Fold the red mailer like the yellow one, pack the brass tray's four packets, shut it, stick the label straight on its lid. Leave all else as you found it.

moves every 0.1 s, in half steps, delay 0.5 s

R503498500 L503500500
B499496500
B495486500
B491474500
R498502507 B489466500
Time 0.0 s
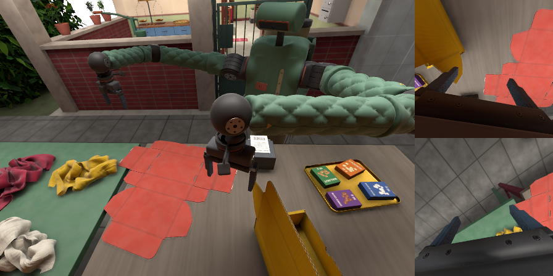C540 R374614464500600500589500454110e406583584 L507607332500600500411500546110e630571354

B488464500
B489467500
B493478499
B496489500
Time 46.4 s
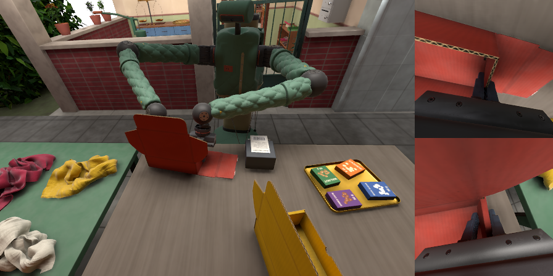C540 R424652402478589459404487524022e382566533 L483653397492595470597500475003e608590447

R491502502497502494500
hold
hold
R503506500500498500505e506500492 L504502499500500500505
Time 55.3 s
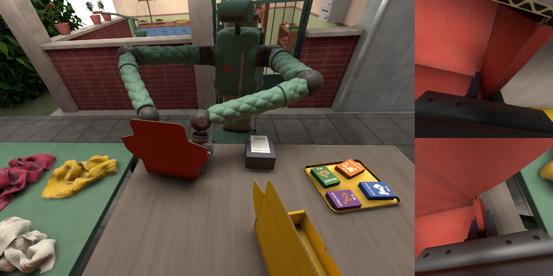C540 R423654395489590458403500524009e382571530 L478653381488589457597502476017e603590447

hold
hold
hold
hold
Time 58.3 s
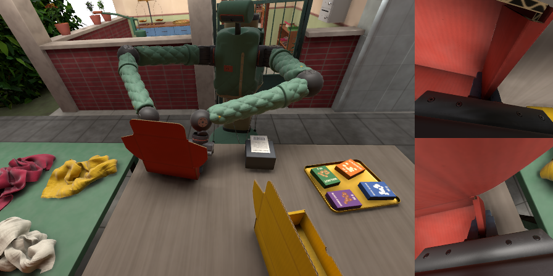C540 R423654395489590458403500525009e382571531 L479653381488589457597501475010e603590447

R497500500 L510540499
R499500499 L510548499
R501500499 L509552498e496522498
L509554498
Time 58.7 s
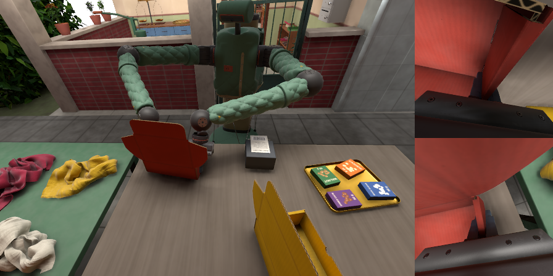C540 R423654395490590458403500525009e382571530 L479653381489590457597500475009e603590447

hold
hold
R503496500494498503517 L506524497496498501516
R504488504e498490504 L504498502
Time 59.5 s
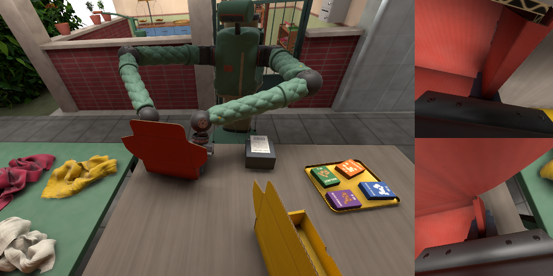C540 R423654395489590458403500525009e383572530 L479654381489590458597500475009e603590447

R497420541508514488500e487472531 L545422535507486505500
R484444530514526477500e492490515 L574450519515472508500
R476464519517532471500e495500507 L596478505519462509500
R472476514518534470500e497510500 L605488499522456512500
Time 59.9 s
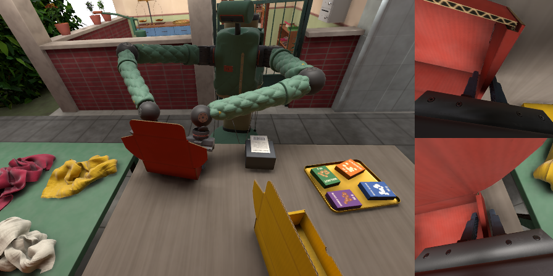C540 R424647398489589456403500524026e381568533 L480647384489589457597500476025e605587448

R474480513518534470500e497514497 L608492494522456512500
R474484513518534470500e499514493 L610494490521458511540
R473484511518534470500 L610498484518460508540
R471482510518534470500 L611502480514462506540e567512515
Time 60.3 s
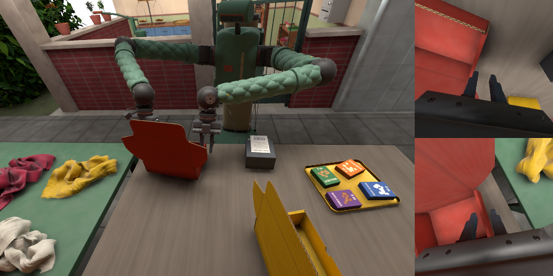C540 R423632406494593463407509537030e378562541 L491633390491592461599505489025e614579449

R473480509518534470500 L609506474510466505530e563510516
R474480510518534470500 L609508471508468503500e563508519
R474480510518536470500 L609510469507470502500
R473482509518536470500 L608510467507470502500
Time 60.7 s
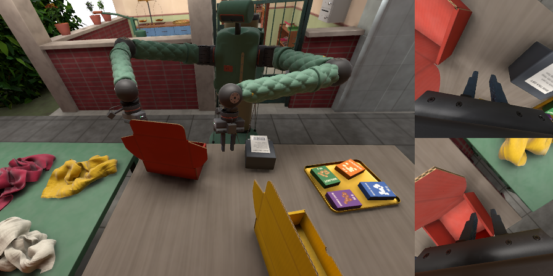C540 R416628408508597476423521560030e376563542 L513631389494596472597513522037e631580451

R473480509518534470500 L606510468506470503500
R473480509518534470500 L605510470506470503500e546508518
R473480509518534470500 L606508468506470500500
R474480507518534470500e499514496 L604506468506470500500
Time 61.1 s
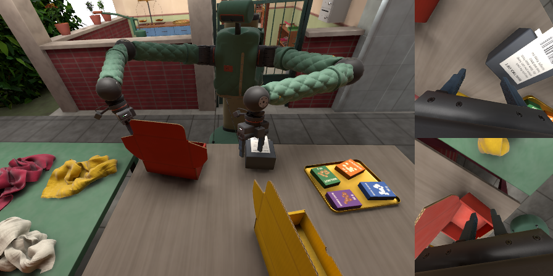C540 R410624410524596485446527580030e375566543 L536632383496598478588513546078e646582455

R471478507518534470500e499510499 L608510467506470503500
R473476506518534470500 L606510468506470503500
R473476506517534471500 L605508470506472503500
R473480506517534471500 L606508468507470502500e528508516
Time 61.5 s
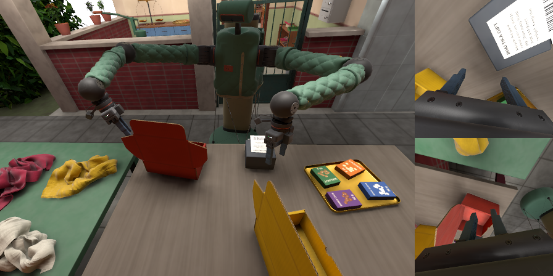C540 R404620411542590489474523594030e374569543 L558634376499598482576513564078e659584460

R476482506515530475500e491528502 L606508468507470502500e523504514
R481484503512522478500e492536500 L602508470504470502500e518506514
R489492502506512486500 L605508470504472502500e519508512
L606510468504470502500e513510505
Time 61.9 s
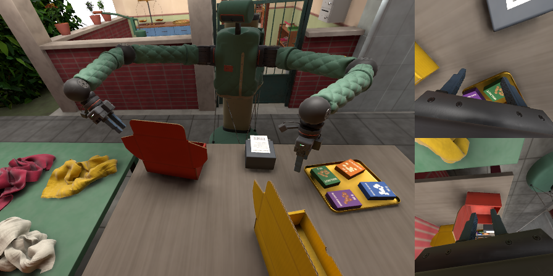C540 R399615412558581488503513599030e372572545 L580636369500599487560510579078e669586465

L606508468507470502500e507512502
R503496503 L604508468507470502500e504508504
L602510470504472502500e501506501
L602508470504470502500
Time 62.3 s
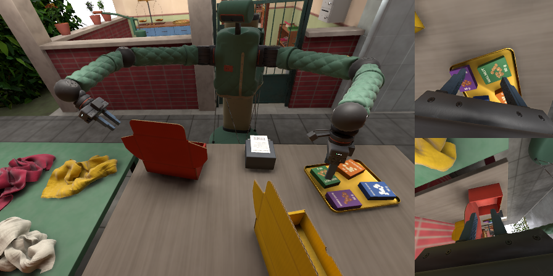C540 R394611413569571484523500597030e370577547 L602638362501600491541508591078e675588469

L589504473504474502500
L576508480504478502500
L544504489503488500500
L514500498
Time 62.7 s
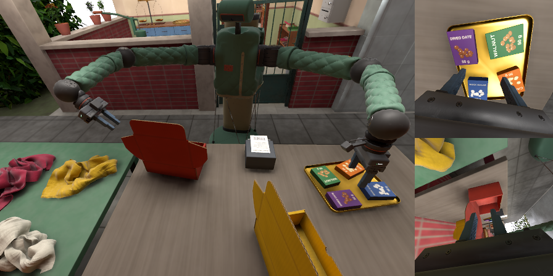C540 R394611413569570483524500597030e369577548 L624640355501600496520503598078e679589471

hold
hold
hold
hold
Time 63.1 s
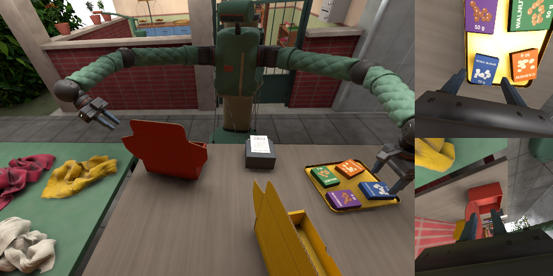C540 R394611413569570483524500597030e369578548 L642641350499600500503500600078e679591471

R500502503
L497498503
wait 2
R500500503
hold
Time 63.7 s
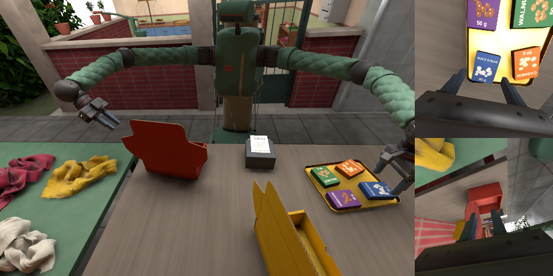C540 R394611413569570483524500597030e369578548 L642641350500600500503500600078e679591471

L500508503
L501524504
L501540504500502500500
L503546503e496514498
L501544504500502500495
L501536504
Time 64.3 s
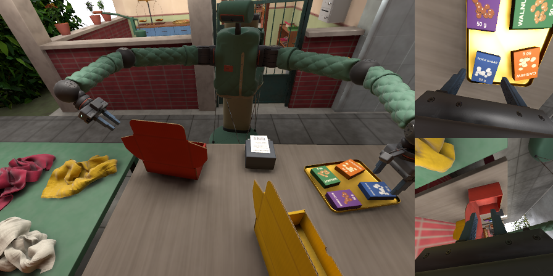C540 R394611413569570483524500597030e369578548 L642641350500600500503500600078e679591471

L500526503
L501512501500500500495
L500502503500500500495
L500500503500500500495
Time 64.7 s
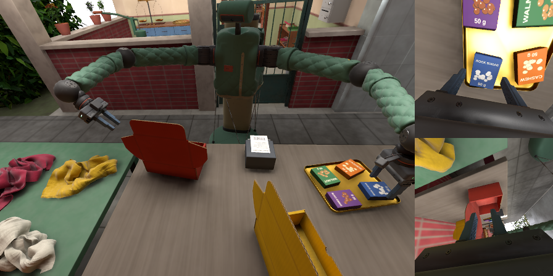C540 R394611413569570483524500597030e369578548 L642648350500600500504500600078e679593471

L499498501500500500495
L500500500500500500495
hold
L500500503500500500495
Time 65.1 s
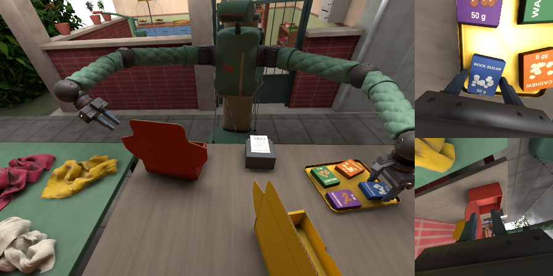C540 R394611413569570483524500597030e369578548 L642653350500600500504500600070e680595471

L500484503
L500456503500500500505
L491428505
L477408510e487462495
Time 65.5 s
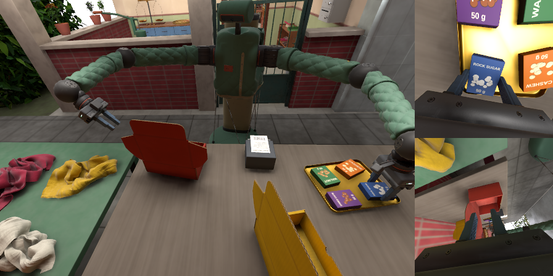C540 R394611413569570483524500597030e369578548 L642653350500600500504500600063e680595471

L452412516499502499500
L428430522500504500500
L407458528500504500500
L398480530500504500500e474492483
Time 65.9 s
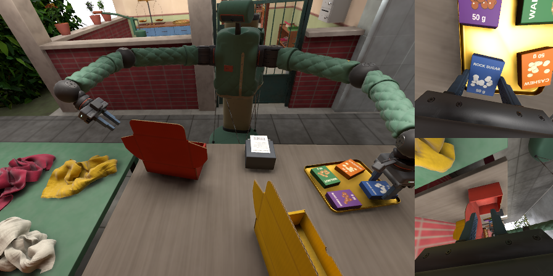C540 R394611413569570483524500597030e369578548 L642650350500600500504500600062e680594471

L389494533500506500500e471492483
L389498533e467492481
L392500533501504501500
L392500533501504501500
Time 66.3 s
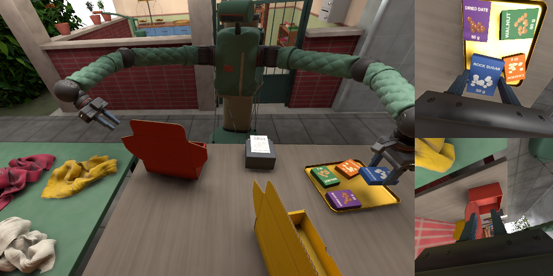C540 R393611413569570483524500597030e369578548 L633632353500600500505500600062e678587471

L392500533500506500500
L392500533500506500500e454494477
L392500533e449492473
L392498533500504503500e450498475
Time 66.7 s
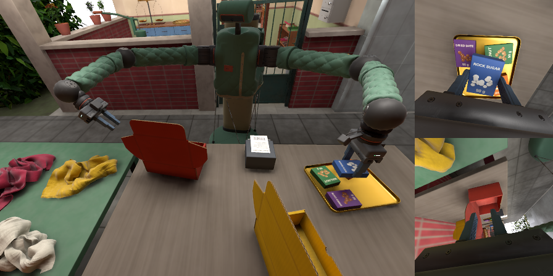C540 R393611413569570483524500597030e369578548 L611630359500600500509500600062e674585468

L392500533499506501500e447502475
L395502533500506500500e440500473
L392500533e435498473
L392500533501504501500e433498474
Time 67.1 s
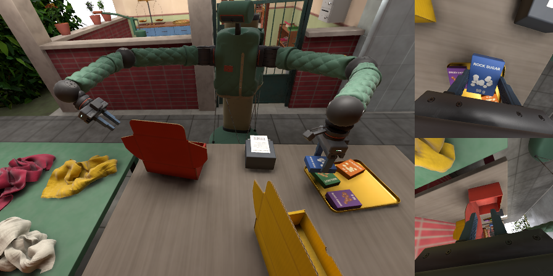C540 R393611413569570483524500597030e369578548 L588630365501600500512500599062e667584464

L394500532500504500500e433500477
R501498501 L396500532500504500500e426500475
L395500533500506500500e426500478
L395500533499506501500e425500479
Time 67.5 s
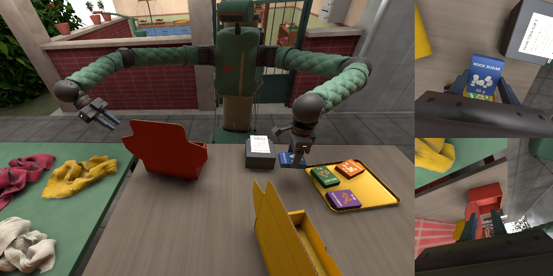C540 R393611413569570483524500597030e369578548 L566630372500600500516500599062e657583459

L395500533499504501500e419500479
L395500533501504501500e416502482
L394500532501504501500e413500484
L394500532499504501500
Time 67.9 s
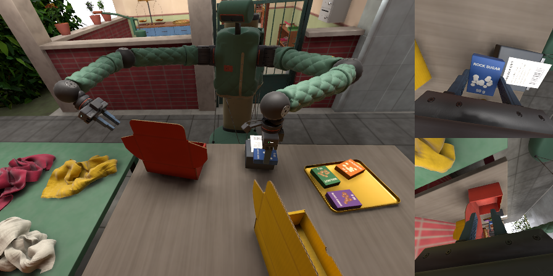C540 R393611413569570483524500597030e369578548 L543630378500600500518500598062e643582454

L395500530499504501500
L394500529e404504492
L395500527500502500500e398502495
L392500527e394500499
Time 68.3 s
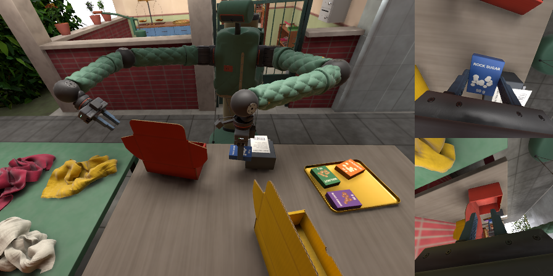C540 R393611413569570483524500597030e369578548 L520630385500600500522500598062e628581451

L391502526e392504503
L395502525e392508506
L394502526e388508510
L394500526e387508516
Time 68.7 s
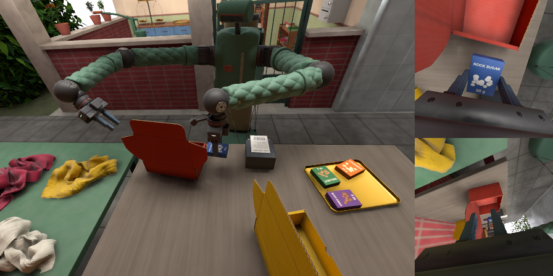C540 R393611413569570483524500597030e369578548 L497631391500600500524500597062e610581448

L394500526e388504523
L391502526
L411510521
L443526514
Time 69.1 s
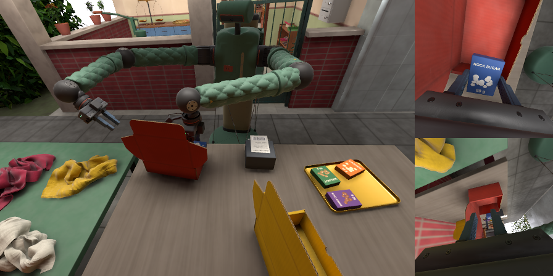C540 R393611413569570483524500597030e369578548 L474631396500600500525500597062e589581449

L474528507
L493516504
hold
hold
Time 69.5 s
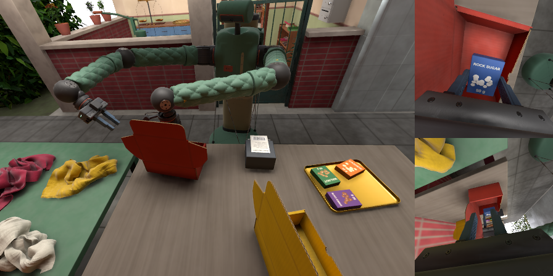C540 R393611413569570483524500597030e369578548 L451631401500600500525500597062e566581453

hold
hold
hold
R504498502 L506498500
